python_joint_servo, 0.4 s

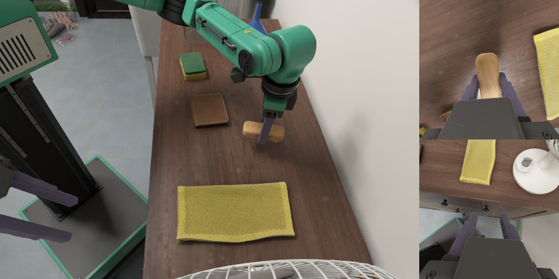R joints 106 61 -101 125 -92 58 -161, 397 -47 179, 36 38 -85, 74 -67 1, 42. L joints 41 57 -37 93 65 -100 53, 481 370 61, 0 0 -100, 52 -86 0, 35. Torso joints 733. Camera 634 -28 566, -37 47 -80, 75 66 4
right.servo_j([1.844, 1.059, -1.755, 2.182, -1.608, 1.014, -2.815])
right.gripper.move(0.042)
left.servo_j([0.714, 0.987, -0.640, 1.618, 1.143, -1.741, 0.926])
left.gripper.move(0.035)
torso.move(0.733)

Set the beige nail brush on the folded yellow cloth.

right.servo_j([1.844, 1.060, -1.755, 2.182, -1.608, 1.014, -2.816])
left.servo_j([0.847, 0.786, -0.704, 1.583, 1.064, -1.849, 1.161])
left.gripper.move(0.000)
